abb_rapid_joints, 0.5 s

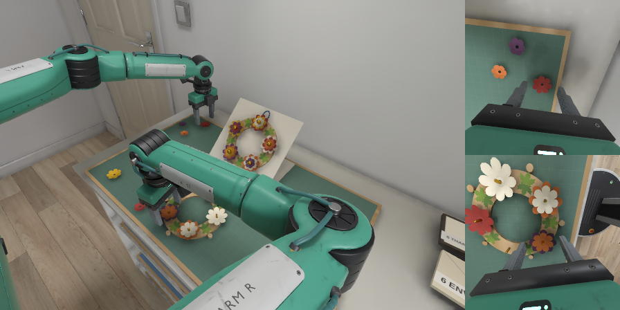R joints 81 7 -96 107 -101 85 -8, 421 86 42, 0 1 -100, -95 -32 -1, 71. L joints 87 32 -100 49 96 -80 -72, 777 366 49, -1 1 -100, 100 2 -1, 64. Torso joints 609. Base. Camera 266 -315 574, 53 54 -65, 72 -70 1
T_ROB_R: MoveAbsJ [81.2,7.5,-96.5,107.3,-101.1,85.0,-7.7], vmax, fine, tool0;
T_ROB_R: g_MoveTo 70.6;
T_ROB_L: MoveAbsJ [87.0,32.3,-100.3,49.0,95.6,-79.6,-72.2], vmax, fine, tool0;
T_ROB_L: g_MoveTo 63.7;
Set_torso [608.5];
Set_base [0.0,0.0,0.0];

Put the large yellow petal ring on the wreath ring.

T_ROB_R: MoveAbsJ [84.1,16.1,-95.4,113.1,-98.4,85.4,-9.0], vmax, fine, tool0;
T_ROB_L: MoveAbsJ [87.2,32.3,-100.3,49.1,95.6,-79.7,-72.1], vmax, fine, tool0;
Set_torso [607.5];
